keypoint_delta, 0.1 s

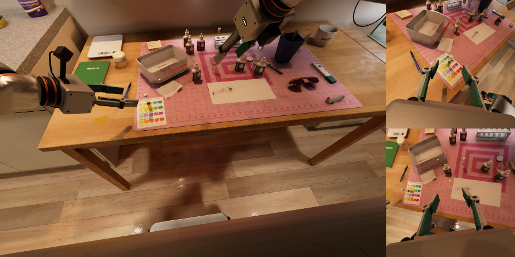R 111 276 455, -25 85 46, 88 1 47, 70. L -217 366 371, 52 64 57, 74 1 -67, 69. Camera 503, 0 83 56, 100 0 0

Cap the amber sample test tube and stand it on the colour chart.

R500500500500501501500501500 L497491497501501499501501499
